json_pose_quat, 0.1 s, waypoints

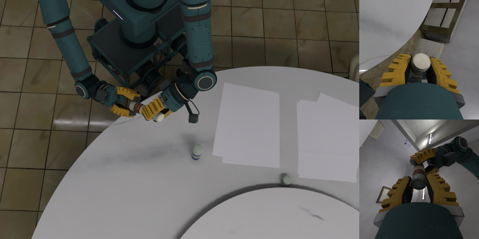R 401 450 240, -27 90 34, -78 -41 48, 25. L 383 522 265, 83 -19 -52, 49 -18 85, 28. Camera 595 819 1277, -25 -22 -95, -73 68 3
{"right": {"position": [0.401, 0.450, 0.240], "rotation": [0.300, -0.352, 0.452, 0.763], "gripper": 0.025}, "left": {"position": [0.383, 0.522, 0.265], "rotation": [0.375, 0.699, 0.521, 0.317], "gripper": 0.028}}

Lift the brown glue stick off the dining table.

{"right": {"position": [0.400, 0.451, 0.240], "rotation": [0.523, -0.477, 0.321, 0.629], "gripper": 0.006}, "left": {"rotation": [0.374, 0.699, 0.521, 0.317], "gripper": 0.005}}
